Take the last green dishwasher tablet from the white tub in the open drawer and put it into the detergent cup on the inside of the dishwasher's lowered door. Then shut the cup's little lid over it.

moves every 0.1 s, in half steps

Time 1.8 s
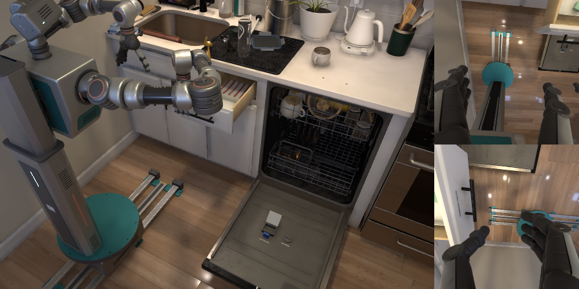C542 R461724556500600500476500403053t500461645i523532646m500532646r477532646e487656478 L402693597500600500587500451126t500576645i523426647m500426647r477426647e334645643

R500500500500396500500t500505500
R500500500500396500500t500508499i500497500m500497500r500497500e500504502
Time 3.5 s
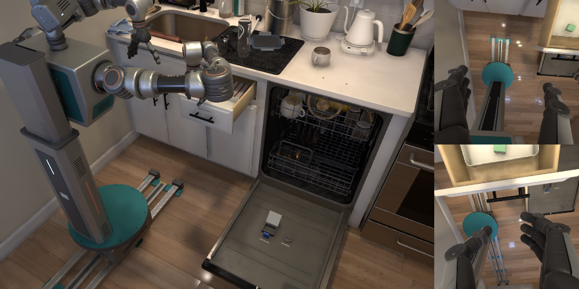C542 R472724576500600500584500446050t500465645i523532646m500532646r477532646e498656498 L413693617500600500587500451126t500576645i523426647m500426647r477426647e345645663

B561500499
B559500499
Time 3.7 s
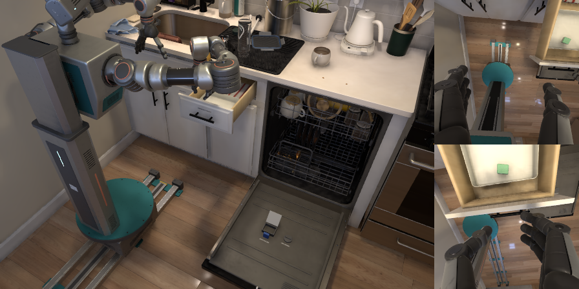C542 R479724588500600500584500446050t500465645i523532646m500532646r477532646e505655510 L420693629500600500587500451126t500576645i523426647m500426647r477426647e352645675

B555500500
B547500500
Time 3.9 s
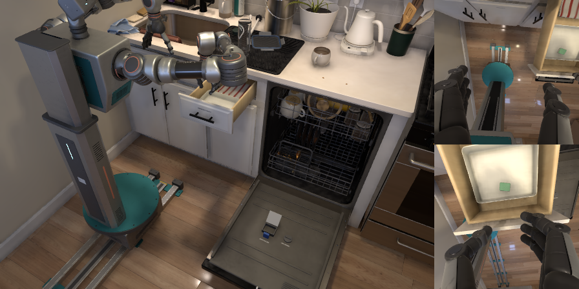C542 R486724599500600500584500446050t500465645i523532646m500532646r477532646e511655521 L426693640500600500587500451126t500576645i523426647m500426647r477426647e358645686

B536500500
B524500500
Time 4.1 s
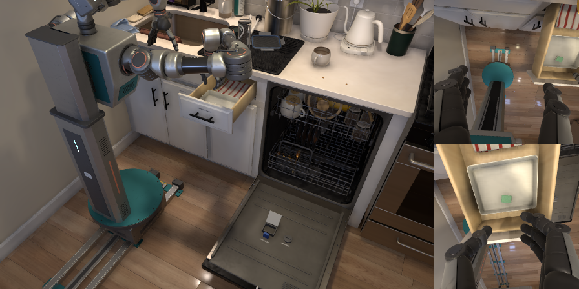C542 R490724607500600499584500446050t500465645i523532646m500532646r477532646e516655528 L431693648500600499587500451126t500576645i523426647m500426647r477426647e362645693

B512500500
hold
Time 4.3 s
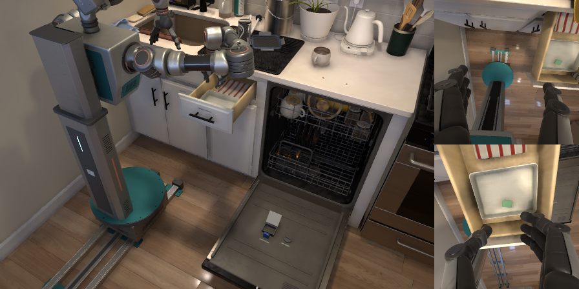C542 R492724610500600499584500446050t500465645i523532646m500532646r477532646e517655531 L432693651500600500587500451126t500576645i523426647m500426647r477426647e364645696

hold
hold
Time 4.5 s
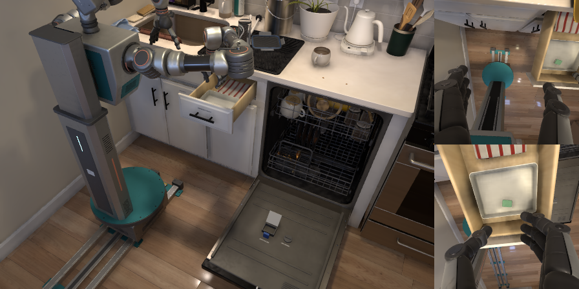C542 R491724609500600500584500446050t500465645i523532646m500532646r477532646e517655531 L432692650500600500587500451126t500576645i523426647m500426647r477426647e364645696

hold
hold
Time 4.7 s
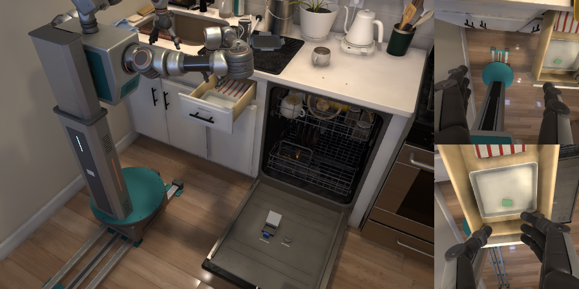C542 R491724609500600500584500446050t500465645i523532646m500532646r477532646e517655531 L432692649500600500587500451126t500576645i523426647m500426647r477426647e364645696

R503524503
R505548503
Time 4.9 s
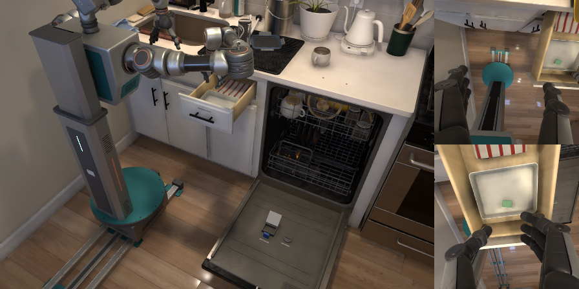C542 R491726609500600500584500446050t500465645i523532646m500532646r477532646e517656531 L432693650500600500587500451126t500576645i523426647m500426647r477426647e364645696

R507564504e504494518
R508572506e504484528
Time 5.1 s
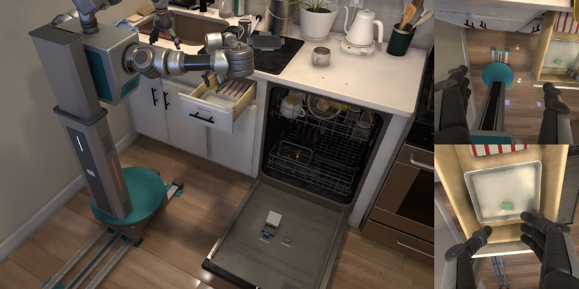C542 R492733610500600499584500446050t500465645i523532646m500532646r477532646e518655534 L432692650500600500587500451126t500576645i523426647m500426647r477426647e364645696

R508568506e505482530
R505558505e503484532
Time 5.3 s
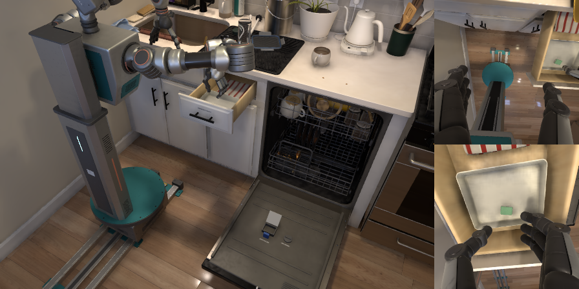C542 R493741611500600499584500446050t500465645i523532646m500532646r477532646e518653537 L432693650500600500587500451126t500576645i523426647m500426647r477426647e364645696

R503546503e503484530
R503536503e502492526
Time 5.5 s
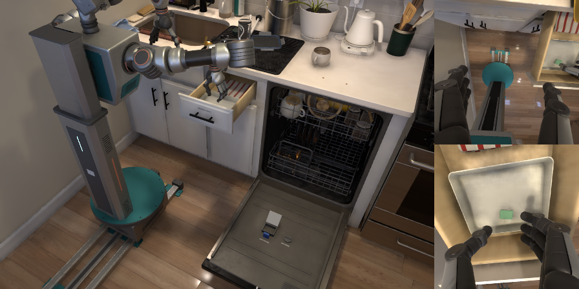C542 R493746611500600499584500446050t500465645i523532646m500532646r477532646e518651541 L432693650500600500587500451126t500576645i523426647m500426647r477426647e364645696

R502520501e501498514
hold
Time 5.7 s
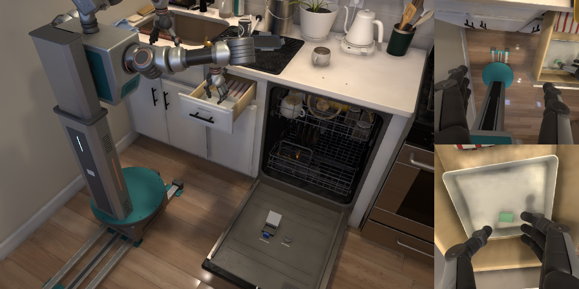C542 R494749611500600499584500446050t500465645i523532646m500532646r477532646e519651543 L432693650500600500587500451126t500576645i523426647m500426647r477426647e364645696

hold
hold
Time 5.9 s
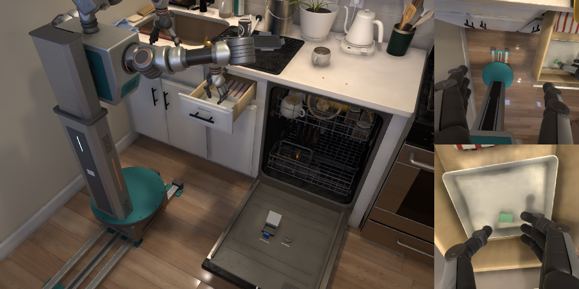C542 R494749611500600500584500446050t500465645i523532646m500532646r477532646e519651543 L432693650500600500587500451126t500576645i523426647m500426647r477426647e364645696

R500500500
hold
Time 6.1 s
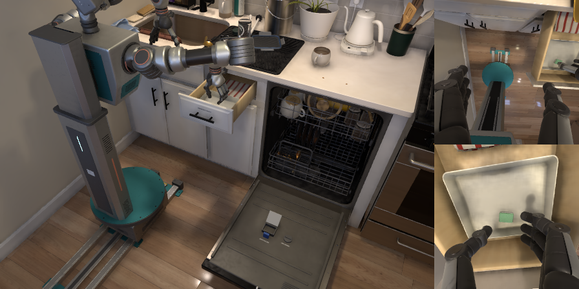C542 R494749611500600500584500446050t500465645i523532646m500532646r477532646e519651543 L432693650500600500587500451126t500576645i523426647m500426647r477426647e364645696

R500508500
R498522500
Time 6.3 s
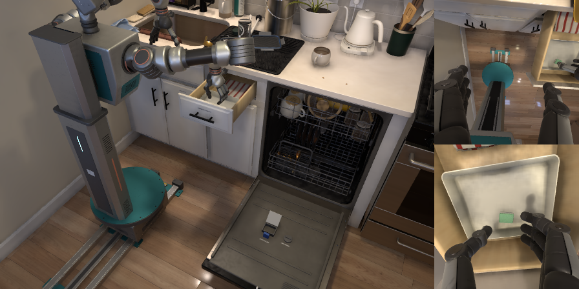C542 R494750611500600500584500446050t500465645i523532646m500532646r477532646e519651543 L432693650500600500587500451126t500576645i523426647m500426647r477426647e364645696

R498536499e502492526
R500544500e501484541
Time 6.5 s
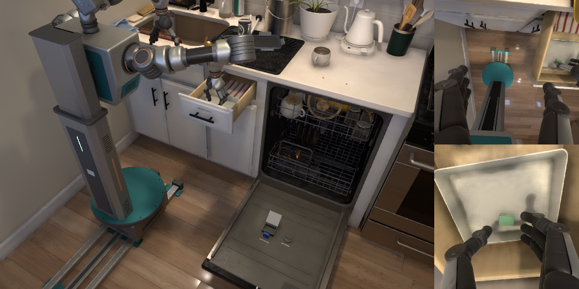C542 R493755611500600500584500446050t500465645i523532646m500532646r477532646e519650546 L432693650500600500587500451126t500576645i523426647m500426647r477426647e364645696

R500544500e500484545
R498540499e501490539
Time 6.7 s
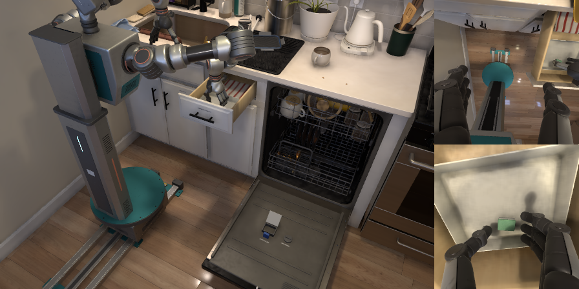C542 R493760611500600500584500446050t500465645i523532646m500532646r477532646e519649552 L432693650500600500587500451126t500576645i523426647m500426647r477426647e364645696

R500530498502500500500t500502499e501500522
R500522500t500506499i500498500m500498500r500498500
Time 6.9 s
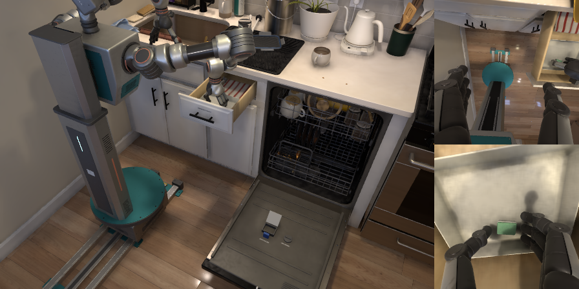C542 R493763611500600500584500446049t500466645i523532646m500532646r477532646e519648555 L432693650500600500587500451126t500576645i523426647m500426647r477426647e364645696

R500514500t500502499i500500501m500500501r500500501
Rt500506499i500497500m500497500r500497500
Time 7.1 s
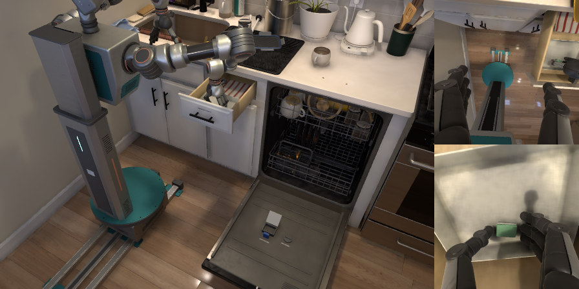C542 R493764611500600500584500446046t500468644i523532647m500532647r477532647e519649556 L432693650500600500587500451126t500576645i523426647m500426647r477426647e364645696

Rt500500501i500499500m500499500r500499500
Rt500503500i500498500m500498500r500498500
Rt500507499i500496499m500496499r500496499
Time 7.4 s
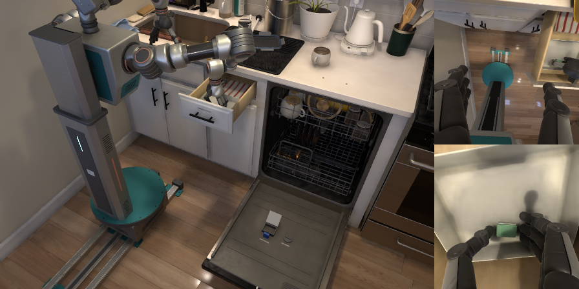C542 R493764611500600500584500446043t500470644i523530646m500530646r477530646e519649556 L432693650500600500587500451126t500576645i523426647m500426647r477426647e364645696

Rt500501500i500498500m500498500r500498500
Rt500504500i500495500m500495500r500495500
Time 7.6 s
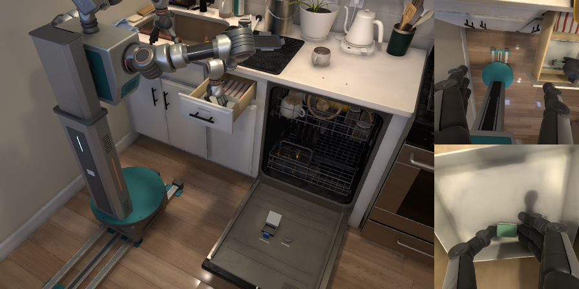C542 R493764611500600500584500446038t500472644i523528646m500528646r477528646e519649556 L432693650500600500587500451126t500576645i523426647m500426647r477426647e364645696

Rt500503501
Ri500496500m500496500r500496500
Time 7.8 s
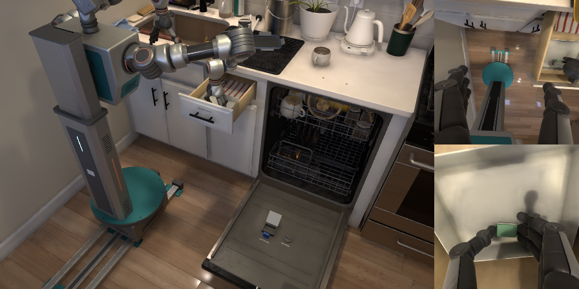C542 R493764611500600500584500446035t500474645i523526646m500526646r477526646e519649556 L432693650500600500587500451126t500576645i523426647m500426647r477426647e364645696

Rt500501500i500499500m500499500r500499500
Rt500506498i500498499m500497499r500498499
Rt500510497i500496499m500494499r500496499
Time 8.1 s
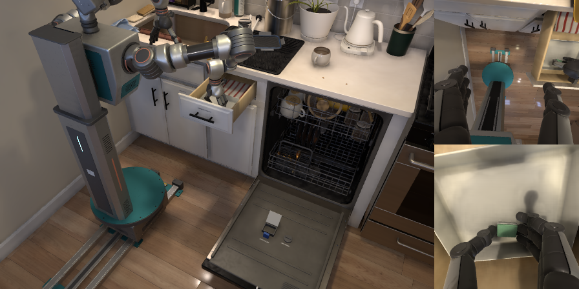C542 R493764611500600500584500446034t500474645i523524646m500526647r477524646e519649556 L432693650500600500587500451126t500576645i523426647m500426647r477426647e364645696

Rt500511497i500496499r500496499
R500498500t500511497i500495499m500491498r500495499
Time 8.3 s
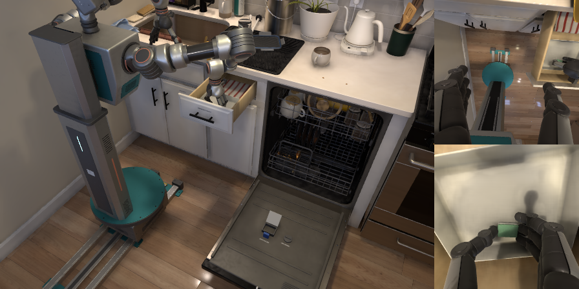C542 R493764611500600500584500446032t500477644i523522645m500527647r477523646e519649556 L432693650500600500587500451126t500576645i523426647m500426647r477426647e364645696

R500482500m500489497r500495499
R500462500i500497500r500494499
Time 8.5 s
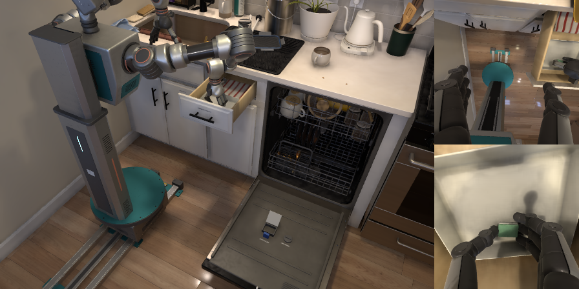C542 R493762611500600500584500446032t500478644i523520645m500527647r477523646e519648555 L432693650500600500587500451126t500576645i523426647m500426647r477426647e364645696

R503440497t500508497r500495499
R509424496t500507498m500490498
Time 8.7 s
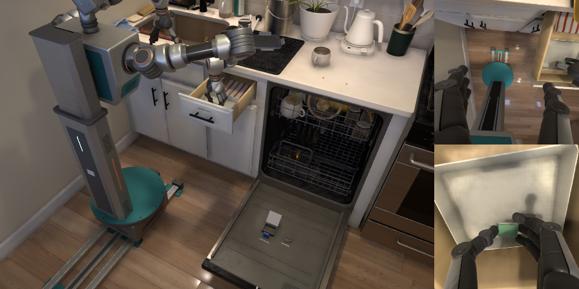C542 R494756611500600501584500446031t500478644i523518645m500527647r477522646e518646550 L432693650500600500587500451126t500576645i523426647m500426647r477426647e364645696

R515420492t500506499i500501501m500492499r500497500
R519424492t500505499m500493499
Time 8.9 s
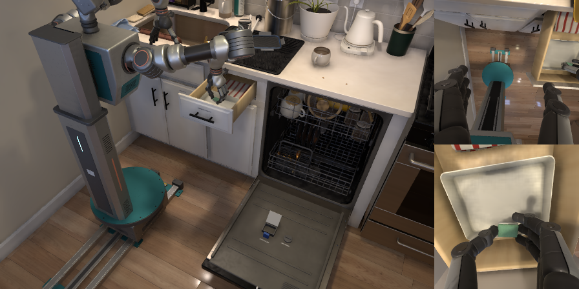C542 R495747610500600501584500446032t500477644i523518645m500527647r477522646e517645543 L432693650500600500587500451126t500576645i523426647m500426647r477426647e364645696

R521432491t500505499i500502501r500498500
R521446491t500503499i500502500m500494499r500499500e492508457
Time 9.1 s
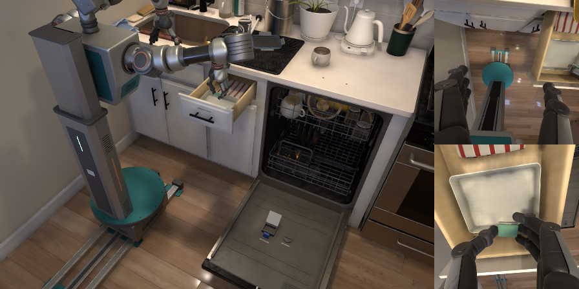C542 R497739609500600501584501446032t500477644i523519646m500527647r477522646e516645536 L432693650500600500587500451126t500576645i523426647m500426647r477426647e364645696

R511470495t500502500i500503500m500495499e496508476
R504490499t500501500r500500499
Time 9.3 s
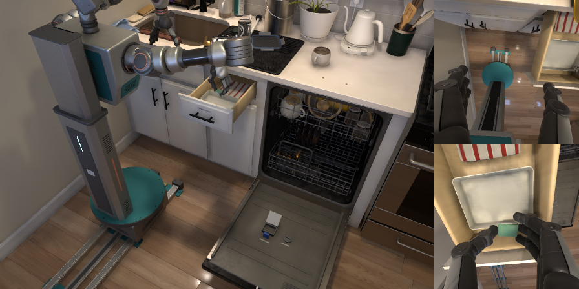C542 R499735609500600501584501446033t500476645i523521646m500527647r477523646e516646533 L432693650500600500587500451126t500576645i523426647m500426647r477426647e364645696

Rt500501500m500496499
Ri500501500r500501500
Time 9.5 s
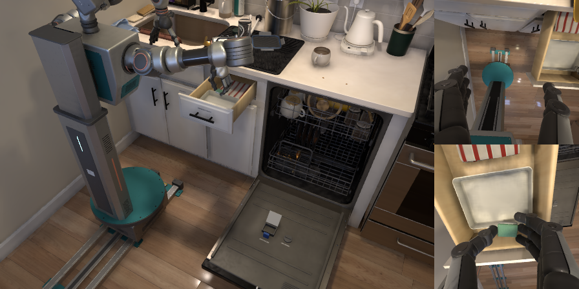C542 R499735609500600501584500446033t500476645i523522646m500526647r477523646e516646533 L432693650500600500587500451126t500576645i523426647m500426647r477426647e364645696

R503502497t500503499m500494498r500500501
R521500485500498500500t500504499i500499500r500499501
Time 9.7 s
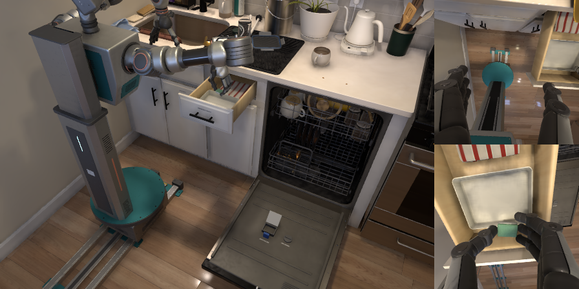C542 R499735608500600500584500446033t500475645i523522646m500526647r477523646e516646533 L432693650500600500587500451126t500576645i523426647m500426647r477426647e364645696

R541500472500496500500t500505499r500498500
R553500463500496500500m500494499r500498499
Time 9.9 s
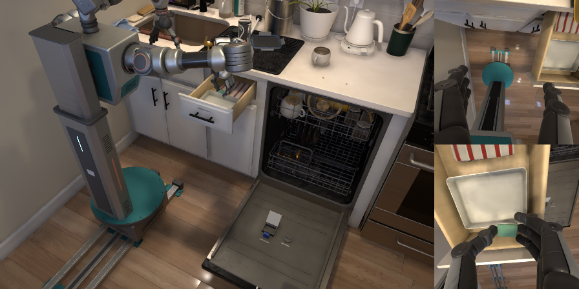C542 R504735606500600501585500447033t500475645i523522646m500526647r477523647e515651527 L432693650500600500587500451126t500576645i523426647m500426647r477426647e364645696

R558500458500496498500m500495499
R562500457498494499500t500504499r500499500e478668433
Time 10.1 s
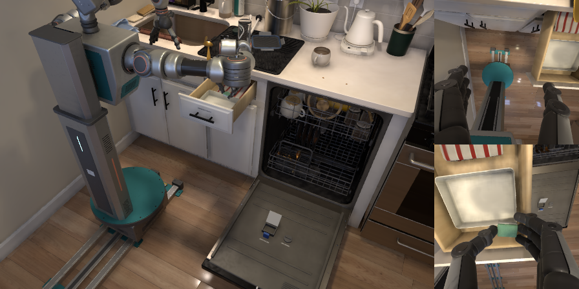C542 R510735601500600501586500449033t500476645i523521646m500526647r477522646e513663518 L432693650500600500587500451126t500576645i523426647m500426647r477426647e364645696

R573500450498492499500t500503499m500495499e466672452
R584504439498494499500i500501500m500496499
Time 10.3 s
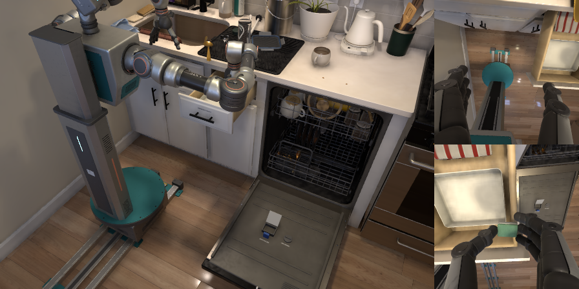C542 R518735596500600501587501452033t500476645i523521646m500526647r477523646e510683513 L432693650500600500587500451126t500576645i523426647m500426647r477426647e364646696

R585504435498494499500t500502499
R583508431498494499500r500500499e472536470
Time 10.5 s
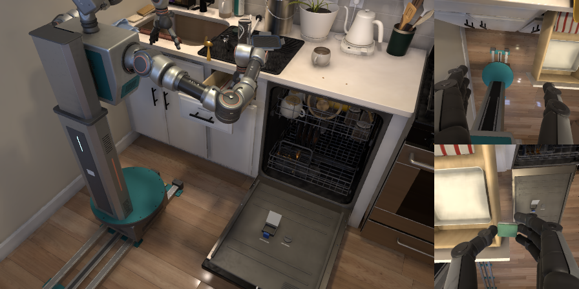C542 R527735589499600501589501454033t500475645i523522646m500526647r477523647e506692510 L432693650500600500587500451126t500576645i523426647m500426647r477426647e364645696

R580514430497494497500m500495499e479510472
R575526427497494497500t500505499i500499500m500494499r500499500e477512471
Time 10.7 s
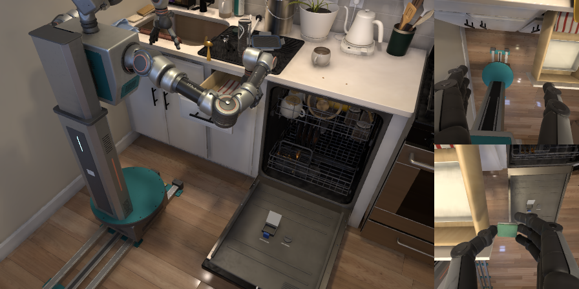C542 R536737581499600500590501456033t500475645i523522646m500526647r477523646e503694506 L432693650500600500587500451126t500576645i523426647m500426647r477426647e364645696

R567538425t500507498i500498500m500493499r500498500
R558548425t500509498i500497500r500496500
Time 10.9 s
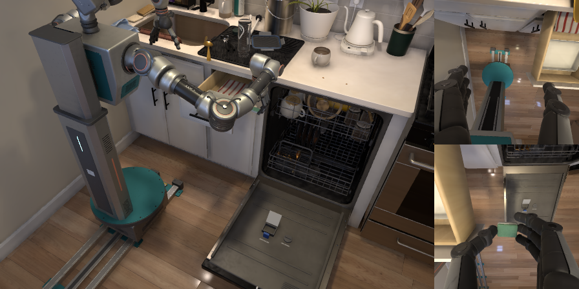C542 R543741573499600500590501457033t500476645i523521646m500526647r477523646e500696503 L432693650500600500587500451126t500576645i523426647m500426647r477426647e364645696

R548558425t500507498r500497499
R540564425t500505499i500499500m500494499
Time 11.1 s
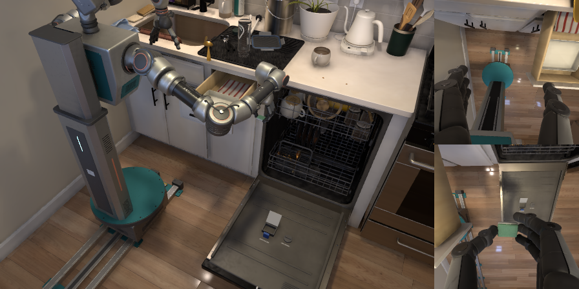C542 R548747565499600500590501457032t500476645i523520646m500526647r477522646e497700501 L432693650500600500587500451126t500576645i523426647m500426647r477426647e364645696

R534568426t500503499i500501500m500494499r500499500
R530572425t500502499i500502500m500495499
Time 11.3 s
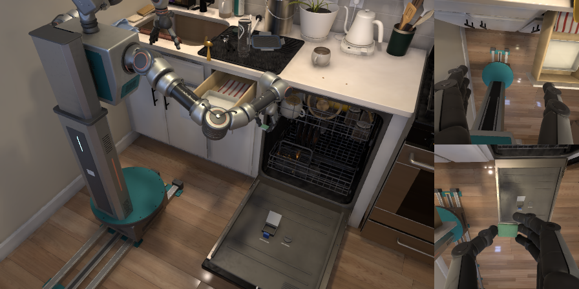C542 R552755557499600500590501457032t500476645i523520646m500526647r477522646e494702499 L432693650500600500587500451126t500576645i523426647m500426647r477426647e364645696

R530572425t500502500r500501500
R530572427t500502500i500502500m500496499
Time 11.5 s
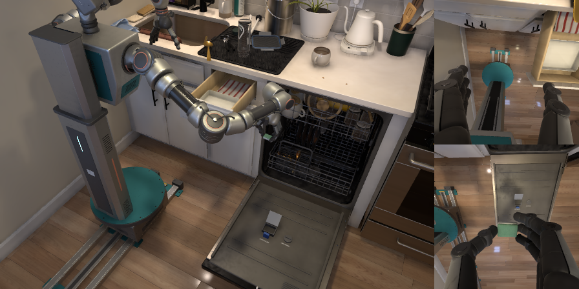C542 R555763549500600500590500457033t500476645i523521646m500526647r477523647e491705497 L432693650500600500587500451126t500576645i523426647m500426647r477426647e364645696

R530572427t500502500
R530570427
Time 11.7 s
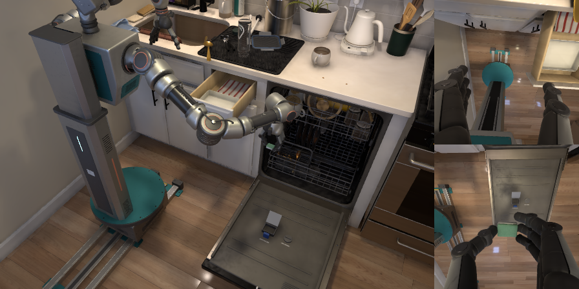C542 R559771541500600500590500457033t500475645i523522646m500526647r477523646e489706496 L432693650500600500587500451126t500576645i523426647m500426647r477426647e364645696

R529568430r500499500
R528564436e496520509
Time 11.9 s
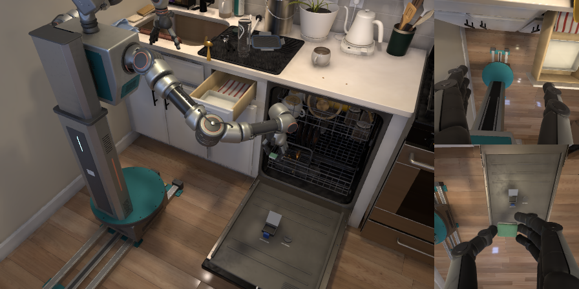C542 R562779533499600500590501457033t500475645i523522646m500526647r477523646e488708496 L432693650500600500587500451126t500576645i523426647m500426647r477426647e364645696

R526556443e499520513
R521550450
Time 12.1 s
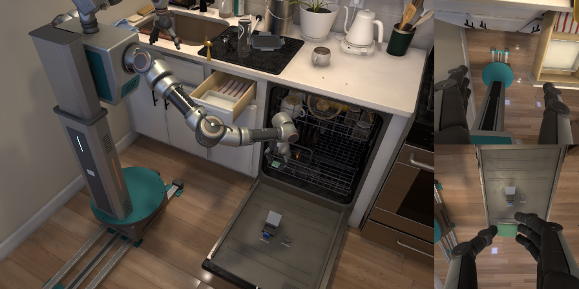C542 R564785527499600500590501457033t500475645i523522646m500526647r477523646e488710498 L432693650500600500587500451126t500576645i523426647m500426647r477426647e364645696

R519540457
R513528468
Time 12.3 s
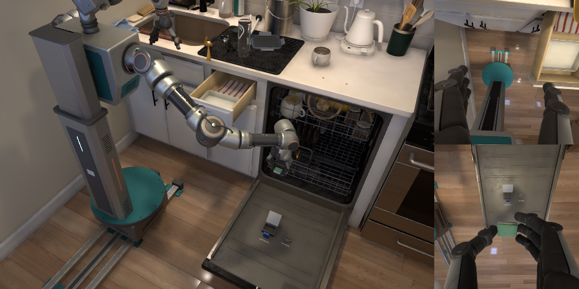C542 R566790522500600500590500457033t500475645i523522646m500526647r477523646e489711500 L432693650500600500587500451126t500576645i523426647m500426647r477426647e364645696

R507514486
hold
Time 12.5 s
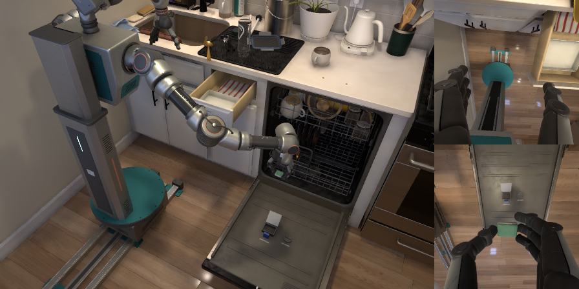C542 R567792520500600500590500457033t500475645i523522646m500526647r477523646e489712500 L432693650500600500587500451126t500576645i523426647m500426647r477426647e364645696

hold
hold
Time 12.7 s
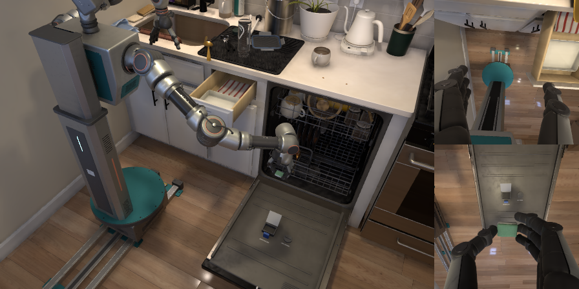C542 R567792520500600500590500457033t500475645i523522646m500526647r477523646e489712500 L432693650500600500587500451126t500576645i523426647m500426647r477426647e364645696

hold
Rt500502499
R500504500 L500504500
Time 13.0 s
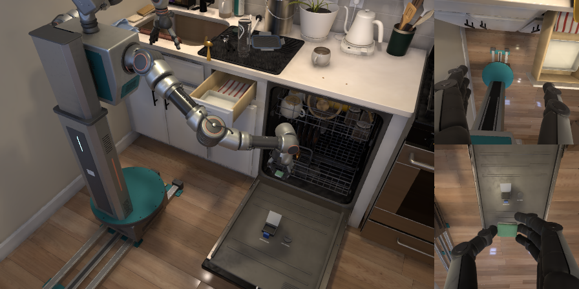C542 R567792520500600500590499457033t500475645i523522646m500526647r477523646e489712500 L432693650500600500587500451126t500576645i523426647m500426647r477426647e364645696

R500512500e500514500 L500512500e500512500
R500520500t500503499m500495499e500522500 L500520500e500520500
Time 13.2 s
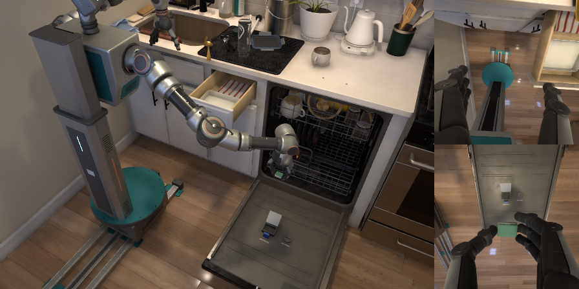C542 R567794520500600500590500457033t500475645i523522646m500526647r477523646e489713500 L432695650500600500587500451126t500576645i523426647m500426647r477426647e364646696

R500524500t500505499i500499500r500498500e500526500 L500526500e500526500
R500530500t500506499m500494499e500530500 L500530500e500530500
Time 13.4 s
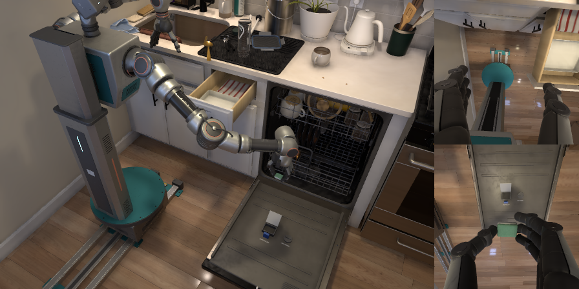C542 R567797520500600500590500457033t500475645i523522646m500526647r477522646e489716500 L432698650500600500587500451126t500576645i523426647m500426647r477426647e364649696

R500538500e500538500 L500538500e500538500
R500542500t500505499m500495499e502542501 L500542500e500542500
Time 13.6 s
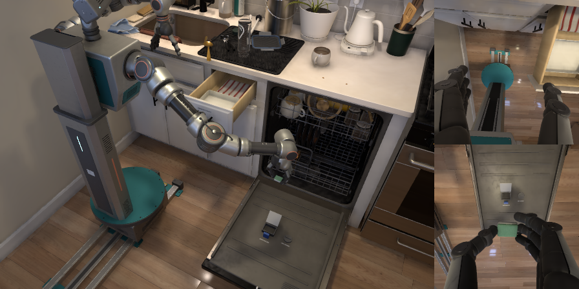C542 R567801520500600500590500457032t500476645i523521646m500526647r477522647e489720500 L432702650500600500587500451126t500576645i523426647m500426647r477426647e364653696

R500548500t500503499r500499500e501542504 L500548500e500544502
R500544500i500501500m500495499e501538504 L500544500e500540500
